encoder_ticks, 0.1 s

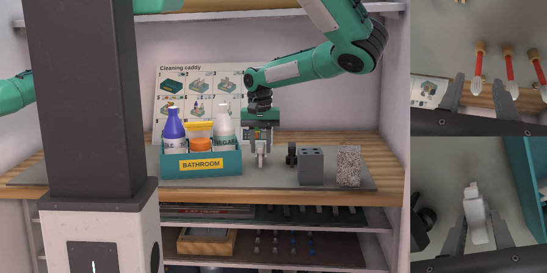R joints 26 37 -58 88 43 -75 42, 495 -250 856, 0 0 -100, -1 100 0, 33. L joints -3 18 -17 109 9 -76 19, 504 231 944, 43 -3 -90, 6 100 0, 40. Torso joints 908. Base. Camera -858 -316 1287, 95 16 -28, 15 -99 -5
2339,2470,1390,3045,2533,1197,2524,33,2015,2255,1853,3291,2148,1181,2264,40,908,0,0,2048

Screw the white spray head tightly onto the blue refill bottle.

2339,2470,1390,3045,2534,1196,2524,0,2015,2255,1853,3291,2148,1181,2264,40,908,0,0,2048
